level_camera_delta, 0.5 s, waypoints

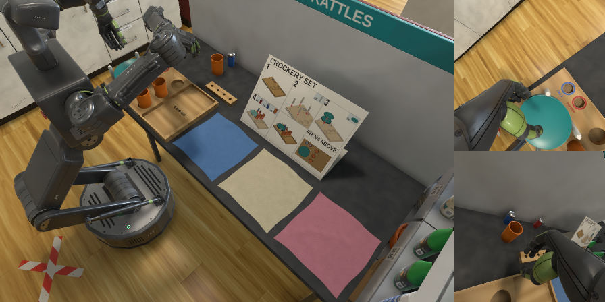R -167 795 1070, 7 100 -1, 99 -7 14, 25, tips 15 27 124, 24 67 125, 6 67 126, -10 40 66, -21 39 60. L -471 785 1135, 50 76 -41, 50 -64 -58, 67, tips 15 -6 125, 21 -88 125, 4 -88 125, -12 -88 122, -27 -90 109. Base. Camera 1753, 0 82 57, 100 0 0

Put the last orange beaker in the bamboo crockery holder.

R575513552502493502499t500500500i500500500m500500500r500500499l500500500 L500500500t500501500i500500500r500500500l499500500 B500500500
